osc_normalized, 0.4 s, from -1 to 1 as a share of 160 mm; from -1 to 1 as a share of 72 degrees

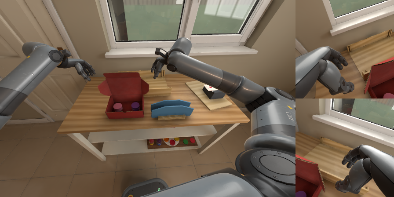R 637 -177 246, 7 37 -93, 99 -16 1, 48, tips 17 15 124, 26 79 124, 6 80 125, -15 79 121. L 702 201 246, -6 -37 -93, -99 16 0, 48, tips 17 -15 124, 26 -79 125, 6 -79 124, -15 -79 121. Base. Camera 130 -18 566, 69 -16 -71, -22 -97 0

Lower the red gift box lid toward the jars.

[0.002, 0.051, -0.175, 0.020, -0.085, 0.040, 0.00, 0.000, 0.000, 0.000, 0.000, 0.000, 0.000, 0.000, 0.000, 0.000, 0.000, 0.000, 0.000, -0.014, -0.048, -0.176, -0.045, -0.077, -0.040, 0.01, 0.000, 0.000, 0.000, 0.000, 0.000, 0.000, 0.000, 0.000, 0.000, 0.000, 0.000, 0.000, 0.000, 0.000, 0.000]
